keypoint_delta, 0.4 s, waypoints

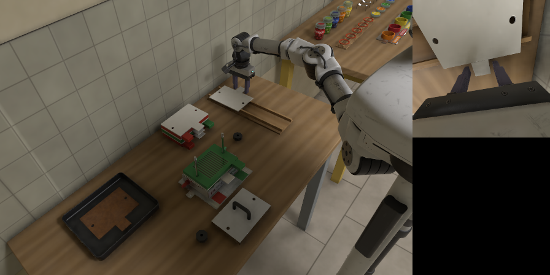R 98 823 1135, 0 100 -1, -75 1 66, 51. Base. Camera 856, -5 70 71, 100 7 0

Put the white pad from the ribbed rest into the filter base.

R500501500483500516516500486 B500500500
